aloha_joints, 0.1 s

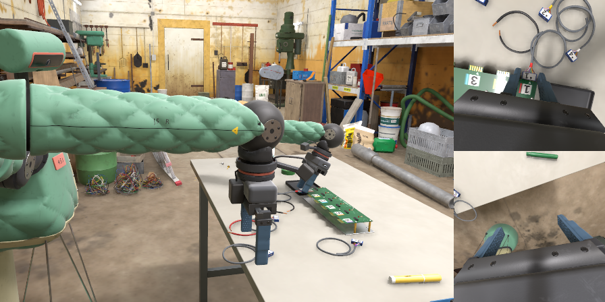R joints -11 111 12 105 109 -85 19, 637 -624 185, 0 0 -100, 0 -100 0, 110. L joints 90 4 -88 38 105 -111 40, 967 -7 53, -45 -4 -89, -6 100 -1, 35. Torso joints 496. Camera 488 -1224 507, 16 96 -25, 99 -16 2
[1.563, 0.077, -1.532, 0.655, 1.837, -1.942, 0.698, 0.32, -0.185, 1.934, 0.203, 1.841, 1.911, -1.476, 0.325, 1.00, 0.496]

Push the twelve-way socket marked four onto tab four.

[1.585, 0.123, -1.527, 0.756, 1.813, -1.919, 0.702, 0.32, -0.184, 1.934, 0.203, 1.842, 1.911, -1.476, 0.326, 1.00, 0.496]
